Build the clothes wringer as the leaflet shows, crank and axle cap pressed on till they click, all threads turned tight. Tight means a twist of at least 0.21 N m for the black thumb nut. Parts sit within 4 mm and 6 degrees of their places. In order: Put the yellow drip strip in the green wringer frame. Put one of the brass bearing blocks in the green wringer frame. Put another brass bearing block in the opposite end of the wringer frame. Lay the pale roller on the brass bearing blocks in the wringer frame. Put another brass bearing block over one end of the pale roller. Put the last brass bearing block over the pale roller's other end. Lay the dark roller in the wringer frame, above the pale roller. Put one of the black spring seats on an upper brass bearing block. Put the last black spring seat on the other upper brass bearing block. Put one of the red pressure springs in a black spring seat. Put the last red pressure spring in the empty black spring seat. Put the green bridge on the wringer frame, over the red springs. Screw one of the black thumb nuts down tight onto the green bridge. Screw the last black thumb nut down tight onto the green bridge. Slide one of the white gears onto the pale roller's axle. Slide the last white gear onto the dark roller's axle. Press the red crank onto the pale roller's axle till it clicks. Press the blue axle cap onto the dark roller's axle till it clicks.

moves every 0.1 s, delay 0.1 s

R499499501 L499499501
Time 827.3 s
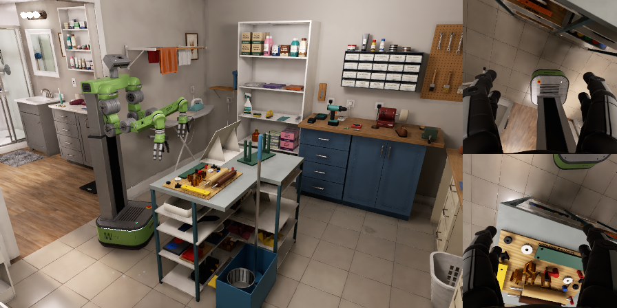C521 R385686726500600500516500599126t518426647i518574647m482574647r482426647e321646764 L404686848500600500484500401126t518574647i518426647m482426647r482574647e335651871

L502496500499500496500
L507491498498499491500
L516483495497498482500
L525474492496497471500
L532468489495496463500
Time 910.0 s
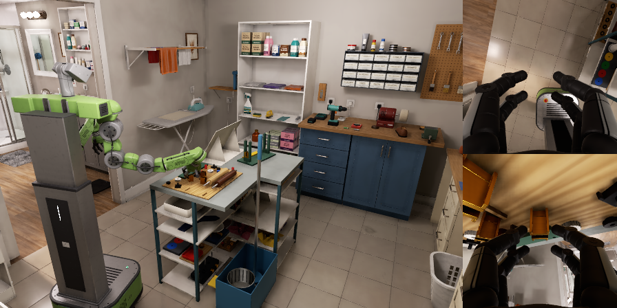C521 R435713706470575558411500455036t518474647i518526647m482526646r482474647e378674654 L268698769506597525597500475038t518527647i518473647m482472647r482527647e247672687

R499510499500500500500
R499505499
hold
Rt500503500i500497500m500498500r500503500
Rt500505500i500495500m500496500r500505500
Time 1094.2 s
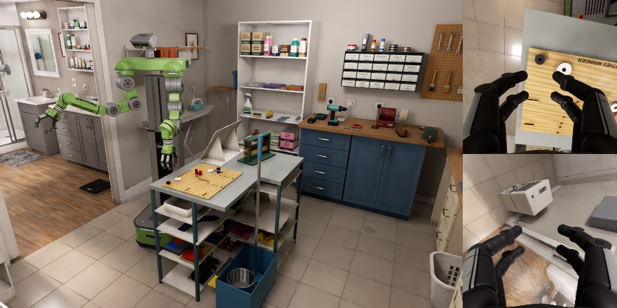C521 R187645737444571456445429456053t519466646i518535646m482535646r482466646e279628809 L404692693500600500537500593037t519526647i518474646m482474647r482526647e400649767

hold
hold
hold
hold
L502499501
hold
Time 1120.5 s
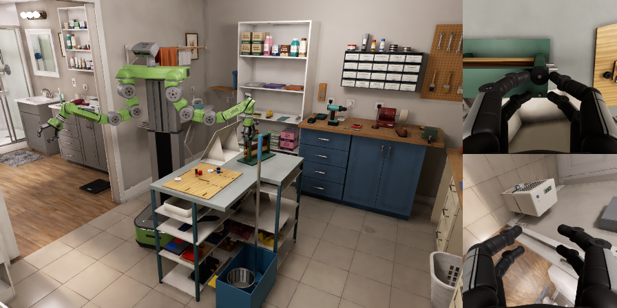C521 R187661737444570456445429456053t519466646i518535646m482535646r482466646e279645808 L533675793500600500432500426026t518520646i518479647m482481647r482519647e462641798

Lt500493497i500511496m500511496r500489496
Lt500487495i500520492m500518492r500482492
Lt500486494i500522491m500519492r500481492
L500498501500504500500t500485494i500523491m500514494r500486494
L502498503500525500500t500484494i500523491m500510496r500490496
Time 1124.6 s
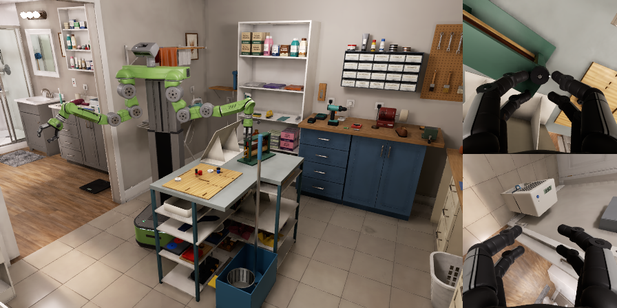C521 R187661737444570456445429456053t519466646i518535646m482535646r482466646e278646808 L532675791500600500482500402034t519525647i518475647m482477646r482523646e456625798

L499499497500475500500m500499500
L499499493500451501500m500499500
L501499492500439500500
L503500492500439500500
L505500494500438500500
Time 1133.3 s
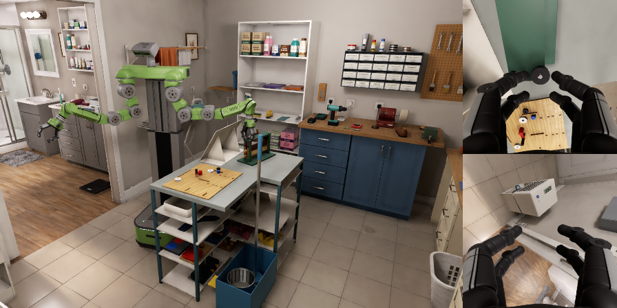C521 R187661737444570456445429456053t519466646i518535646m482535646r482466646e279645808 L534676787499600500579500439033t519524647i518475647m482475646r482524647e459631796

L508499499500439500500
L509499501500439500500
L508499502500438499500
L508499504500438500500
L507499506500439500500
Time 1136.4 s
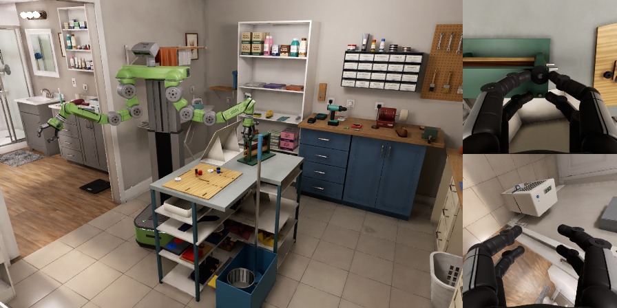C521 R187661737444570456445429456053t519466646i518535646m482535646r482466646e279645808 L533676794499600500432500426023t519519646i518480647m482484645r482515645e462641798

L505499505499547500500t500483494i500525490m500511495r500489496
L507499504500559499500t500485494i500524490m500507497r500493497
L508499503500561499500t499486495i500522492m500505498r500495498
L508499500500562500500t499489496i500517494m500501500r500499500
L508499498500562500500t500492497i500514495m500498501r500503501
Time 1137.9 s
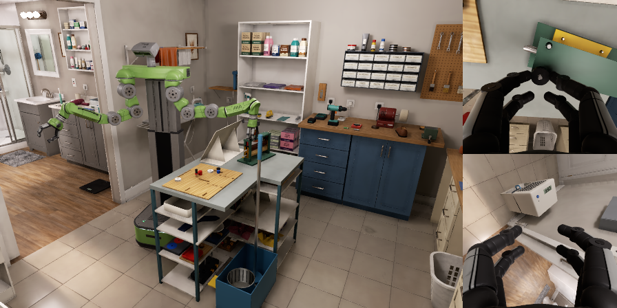C521 R188661737444570456445429456053t519466646i518535646m482535646r482466646e279645808 L540676787500600500563500578024t518520647i518481647m482483646r482515646e464625795

L490500497500561500500t500490497i499512496m500508497r500493497
L490499499499561500500t500489496i499513495m500508497r500492497e492501500
L490499501499562500500t500490497i499512496
L490500503500562500500t500492497i499510497m500500501r500499500e491503501
L490499505500562500500t500494498i499507498m500496502r500504502e492503502
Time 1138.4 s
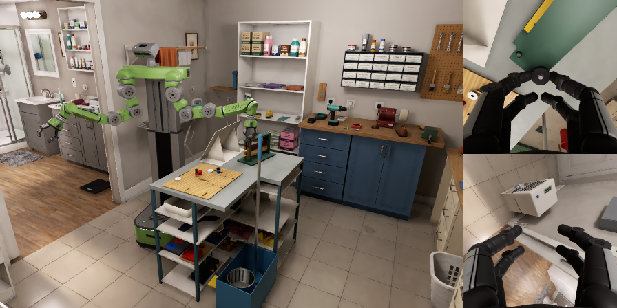C521 R187661737444570456445429456053t519466646i518535646m482535646r482466646e279645808 L536676786500600500598500479022t518520647i518481647m482490643r482508643e460625795

Re500501500 L491499506500561500500t500495498i499506498m500495502r500506502e492502503
L493499508500561500500i499505499m500495502r500506502e495502503
Re499503500 L494500509500562500500t500496499i499504499m500496501e495500504
L496499510500562500500t500493498i499508497m500500499r500499499e497499504
L498499510500558500500i499508498m500503499r500497499e499501504
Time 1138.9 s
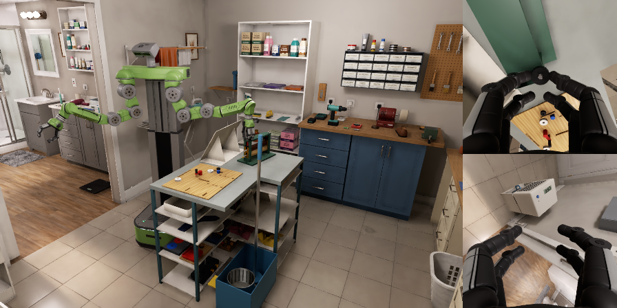C521 R187661737444570456445429456053t519466646i518535646m482535646r482466646e278646808 L532676789500600500527500404024t519520647i518480647m482484646r482515645e456626797

L499499507500538500500t500498499i500503499m500502499r500499499e501503502
Re502494501 Lt500501500i500499500m500499501r500501501e500503501
Lt500502500i500498500m500497501r500503501
L500500501500500500500t500502500i500498500m500496501r500504501
Lt500503500i500498500m500496500r500504500
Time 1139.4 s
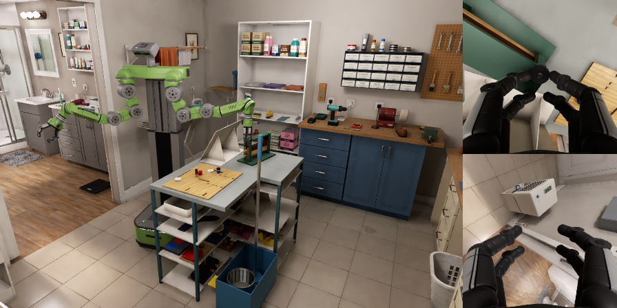C521 R187661737444570456445429456053t519466646i518535646m482535646r482466646e279645808 L532676791500600500483500402027t519521647i518479647m482485645r482514645e456627798

Lt500505500i500495500m500493501r500507501
Lt499503500i500496500m500493501r500507501
Lr500506501
Li500500499m500495501r500504501
Lm500494501
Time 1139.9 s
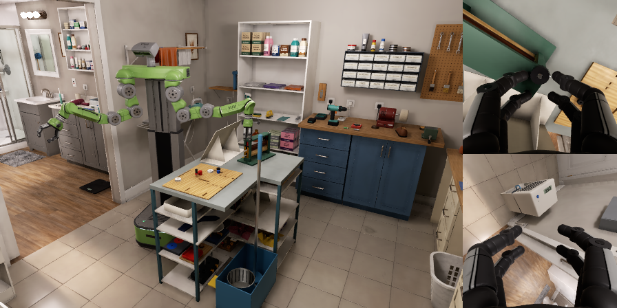C521 R187661737444570456445429456053t519466646i518535646m482535646r482466646e279645808 L532676791500600500483500402035t518526647i518474647m482479646r482523646e456627798

Lm500494501r500502500
Lm500493501
Lm500493501
Lm500493501
L500500501500497500500
L500500498500480500500m500496501
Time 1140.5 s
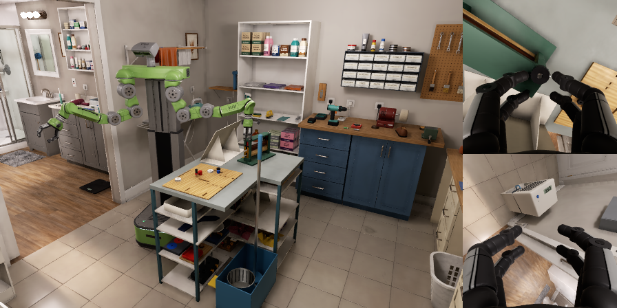C521 R187661737444570456445429456053t519466646i518535646m482535646r482466646e279645808 L532676791500600500483500401034t518526647i518475646m482474646r482525647e457627798

L501499495499462500500m500501500
L502498493499451500500m500504500
L502499492500449500500m500508499
L503500493500449500500
L503499494500452500500
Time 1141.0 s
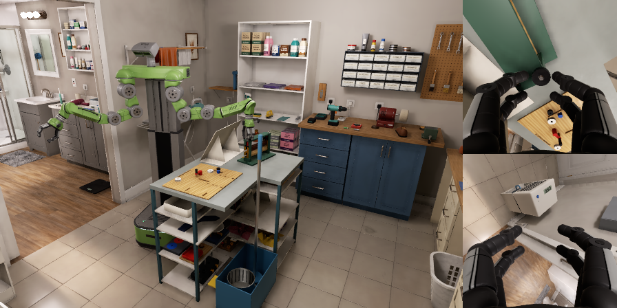C521 R187661737444570456445429456053t519466646i518535646m482535646r482466646e279645808 L533676788499600500552500415034t518526647i518475646m482474647r482525647e459630796

L502499497500469500500
L501499500500488499500t500496500i500502500m500503500r500497500
Lt500494500i500504500m500505500r500495500
L499499502500500500500t500494500i500504500
Lt500494500i500504500m500505500r500495500
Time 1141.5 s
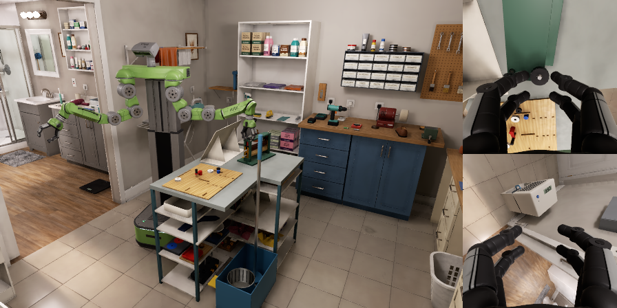C521 R187661737444570456445429456053t519466646i518535646m482535646r482466646e279645808 L534676787500600500580500439028t518521647i518477646m482478647r482522647e460632795

L499499501t500499499i500504500m500505500r500495500
Li500505500m500505500r500495500
Lt500500499i500499500m500505500r500495500
Li500499500m500505500r500495500
Lm500505500r500495500
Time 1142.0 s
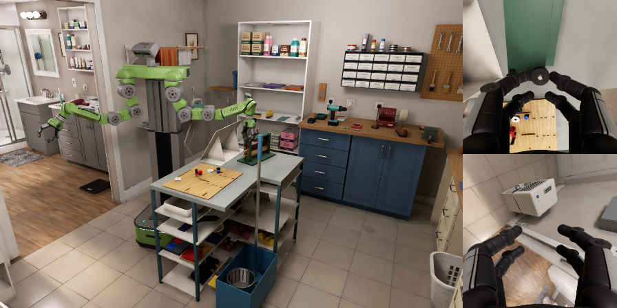C521 R187661737444570456445429456053t519466646i518535646m482535646r482466646e279645808 L534676787500600500580500439026t518521647i518479647m482485647r482515647e460632795

Lm500505500r500495500
Lm500505500r500495500
Lm500505500r500495500
Lm500505500r500495500
Li500502499m500501499r500499499
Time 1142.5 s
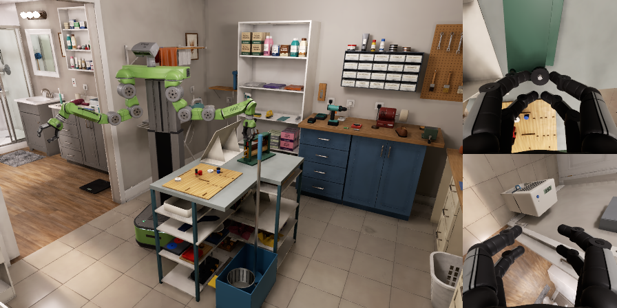C521 R188661737444570456445429456053t519466646i518535646m482535646r482466646e279645808 L534676787500600500579500439026t518521647i518478647m482491647r482509647e460632795

Lt500485494i500523491m500520489r500480489
Lt500471486i500541477m500537473r500463473
Lt500463477i500550464m500545459r500455459
Li500548465m500544461r500456461
L499498501500501500500t500464478i500549465m500544461r500456461
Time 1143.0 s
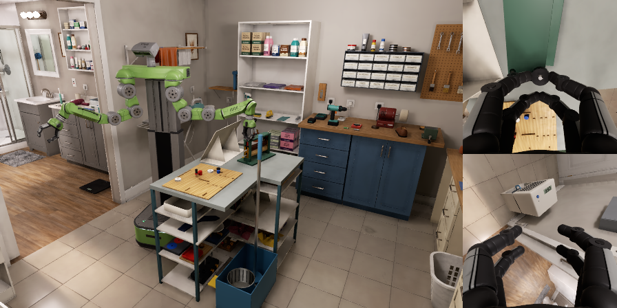C521 R188661737444570456445429456053t519466646i518535646m482535646r482466646e279645808 L534676787500600500580500439020t518518645i518482646m482496645r482504645e460632795

L498498502500509500500
L497498503500517500500
L496498504499522499500
L497498504499523499500
L497498504500523500500
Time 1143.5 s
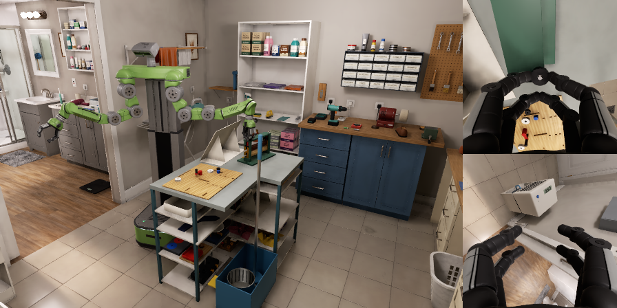C521 R188661737444570456445429456053t519466646i518535646m482535646r482466646e279645808 L533676788500600499563500422020t518518645i518482646m482496645r482504645e459631796

L497498504500523500500
L498498505500522500500
L498498505500522499500
L497498504500523500500
L496498504500522500500
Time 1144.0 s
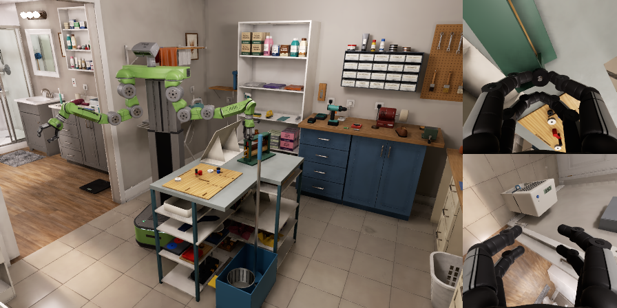C521 R188661737444570456445429456053t519466646i518535646m482535646r482466646e279645808 L533676789500600500528500404019t519518645i518483645m482496645r482504645e458629797

L496498503500514500500
hold
hold
Lt499472485i501539477m500536473r500464473
Lt499490496i500515494m500514493r500486493
Lt500501500i500500501m500500501r500500501
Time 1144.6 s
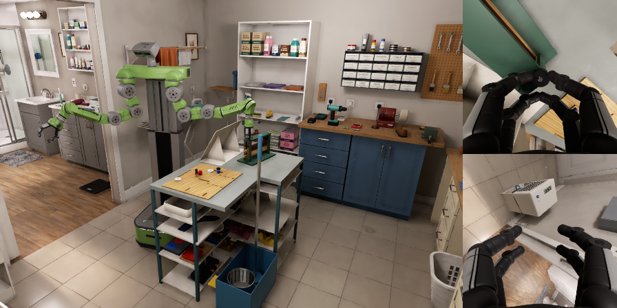C521 R188661737444570456445429456053t519466646i518535646m482535646r482466646e279645808 L533676790500600500512500401019t520518645i518483646m482495645r482505645e457628797

Lt500501500i500499500m500499500r500501500
Lt500501500i500498500m500499500r500501500
Lt499500499i500498499m500499499r500501499
Lt499504500i500495500m500494500r500506500
Lt499508500i500493500m500485500r500515500
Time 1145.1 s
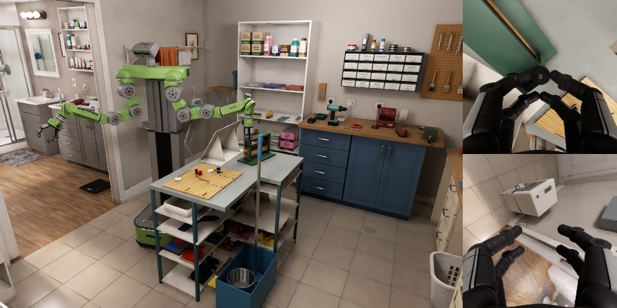C521 R187661737444570456445429456053t519466646i518535646m482535646r482466646e279645808 L532676790500600500512500401026t520522646i518479646m482492646r482508646e457628797

Lt499507501m500484501r500516501
Lt499503501i500498501
Lt499498501
Lt500496500m500497500r500503500
Li500501500
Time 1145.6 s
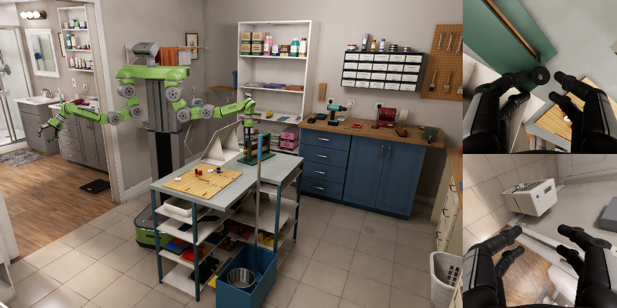C521 R187661737444570456445429456053t519466646i518535646m482535646r482466646e279645808 L532676790500600500512500401037t518527647i518474647m482476646r482524646e457628797

hold
hold
L500500497500478500500
L501499494500456500500
L503499493500445500500
L504499494500448500500
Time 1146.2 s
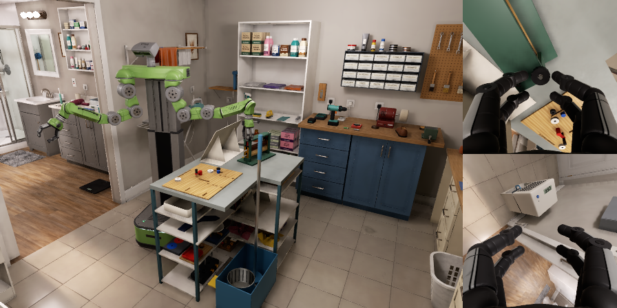C521 R187661737444570456445429456053t519466646i518535646m482535646r482466646e279645808 L533676788499600500549500413035t519525647i518474647m482475646r482525646e459630796

L503499497500466500500
L501499500500486499500t500497500i500503500m500502500r500498500
L499499501t500495500i500506500m500504500r500496500
Lt500495500m500504500r500496500
Lt500495500i500506500m500504500r500496500
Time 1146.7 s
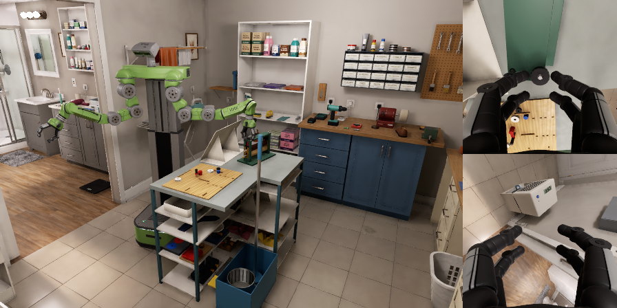C521 R188661737444570456445429456053t519466646i518535646m482535646r482466646e279645808 L534676787500600500580500440030t519523647i518477647m482476646r482524646e460632795

Lt499500500i500506500m500504500r500496500
Li500501499m500504500r500496500
Lm500504500r500496500
Lm500504500r500496500
Lm500504501r500496501
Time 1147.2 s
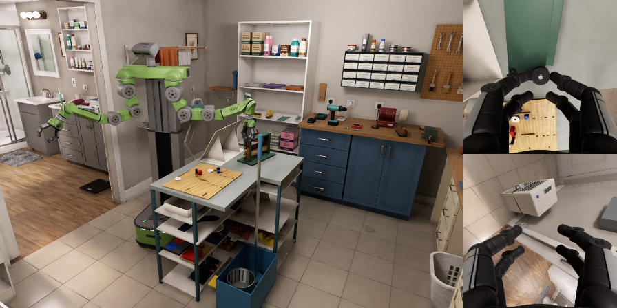C521 R187661737444570456445429456053t519466646i518535646m482535646r482466646e279645808 L534676787500600500580500440026t518522647i518479647m482483646r482517646e460632795

Lt501499500m500504500r500496500
Lm500505500r500495500
Li500501500m500506500r500494500
Lm500505500r500495500
Lm500505500r500495500
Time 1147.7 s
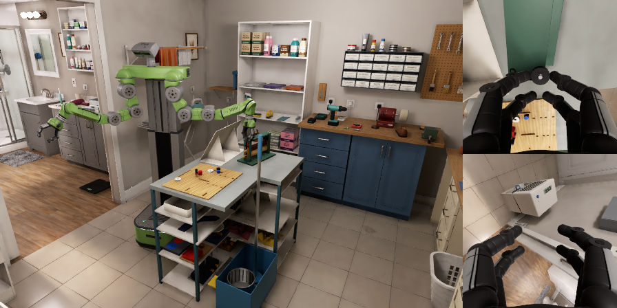C521 R187661737444570456445429456053t519466646i518535646m482535646r482466646e279645808 L534676787500600500580500439026t519521647i518479647m482490647r482510647e460632795

Lm500506500r500494500
Lt500485494i500521492m500519490r500481490
Lt500471486i500539478m500536474r500464474
Lt500462476i500550463m500545457r500455457
Lt499463477i500549464m500544459r500456459
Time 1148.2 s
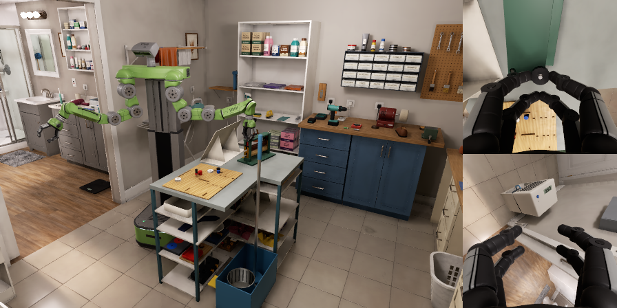C521 R188661737444570456445429456053t519466646i518535646m482535646r482466646e279645808 L534676787500600500580500440020t519518645i518482646m482496645r482504645e460632795

Lm500544460r500456460
L499498502500502500500t499464478
L498498502500509500500i500550464
L497498503500517500500
L496498504500521500500
L495498503500522500500
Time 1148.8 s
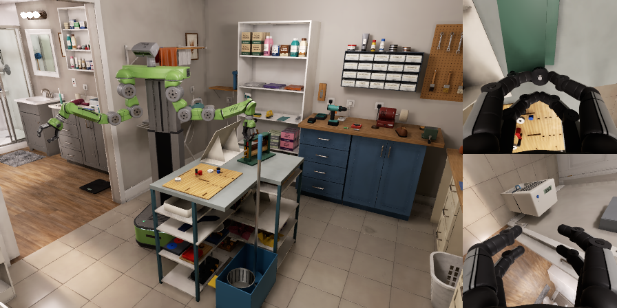C521 R188661737444570456445429456053t519466646i518535646m482535646r482466646e279645808 L534676788500600500570500428020t519518645i518482646m482496645r482504645e459631796

L495498503500522500500
L495498503499523500500
L495498503499523500500
L495499503500521500500
L496499502500514500500
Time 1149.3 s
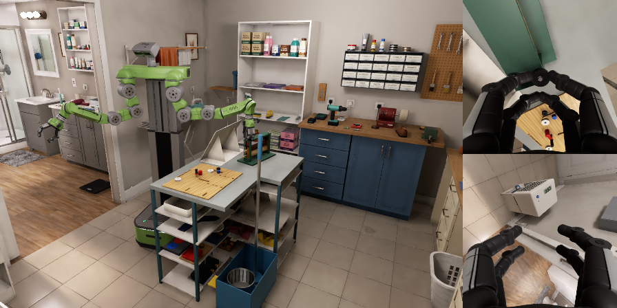C521 R188661737444570456445429456053t519466646i518535646m482535646r482466646e279645808 L533676789500600499538500407020t520518645i518482645m482496645r482504645e458629797

hold
hold
Lt498471485i500540476m500536472r500464472
Lt499490496i500515494m500514493r500486493
Lt500501500i500500501m500500501r500500501
L498499501t500501500i500499500m500499500r500501500
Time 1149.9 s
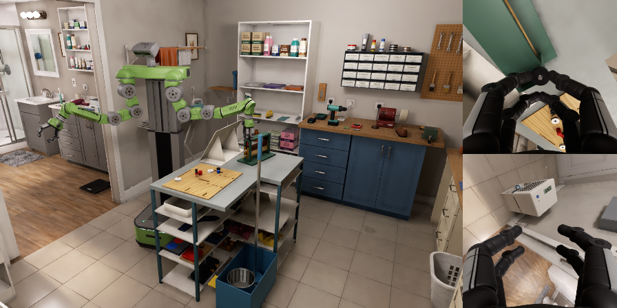C521 R187661737444570456445429456053t519466646i518535646m482535646r482466646e279645808 L532676789500600500531500405021t520519646i518482646m482495645r482505645e457629797

Lt500501500i500499500m500499500r500501500
Lt500501500i500499500m500499499r500501499
Lt500505500i500495500m500494500r500506500
Lt499509500i500491500m500485500r500514500
Li500493500m500484500r500516500
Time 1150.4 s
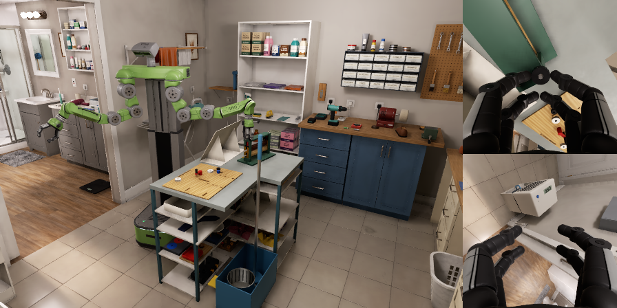C521 R187661737444570456445429456053t519466646i518535646m482535646r482466646e279645808 L532676789500600500530500405034t520526646i518476646m482488646r482512646e457629797

Lt499502500i500498500m500488500r500512500
Lt499498500i500502500
Lt499496501m500497501r500503501
hold
Lt500498500
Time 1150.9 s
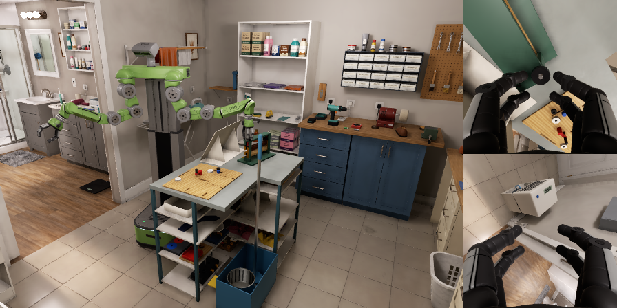C521 R187661737444570456445429456053t519466646i518535646m482535646r482466646e279645808 L532676789500600500530500405035t518526647i518475646m482475647r482525647e457629797

hold
L499499500500498500500
L500499498500485500500
L501499496500470500500
L502499496500462500500
L503499496500464500500
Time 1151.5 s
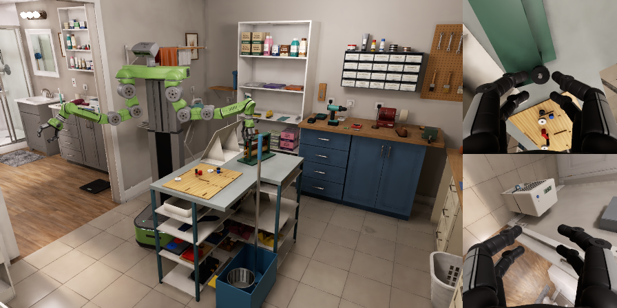C521 R187661737444570456445429456053t519466646i518535646m482535646r482466646e279645808 L533676788500600500561500421034t519525646i518475646m482475647r482525647e459631796

L502499498500477500500
Lt500498500i500502500m500503500r500497500
L500499501500498500500t500496500i500504500m500506500r500494500
Lt500496500i500504500
L499499501t500496500i500504500m500506500r500494500
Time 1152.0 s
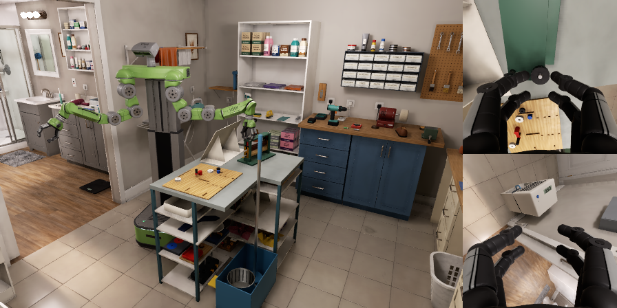C521 R187661737444570456445429456053t519466646i518535646m482535646r482466646e279645808 L534676787499600500576500435029t519522646i518477646m482478647r482521647e460631796

Lt500496500i500504500m500506500r500494500
Lt500498500i500504500m500506500r500494500
Lt500501500i500499500m500506500r500494500
Li500499500m500506500r500494500
Lm500506500r500494500
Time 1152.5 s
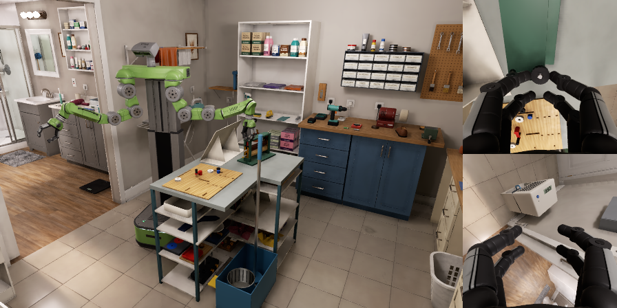C521 R187661737444570456445429456053t519466646i518535646m482535646r482466646e279645808 L534676787499600500576500435026t519521647i518479647m482488647r482512647e460631796

Lm500506500r500494500
Lm500506500r500494500
Lt500493498i500510497m500510496r500490496
Lt500477490i500532485m500529481r500471481
Lt500496498i500506498m500508496r500492496
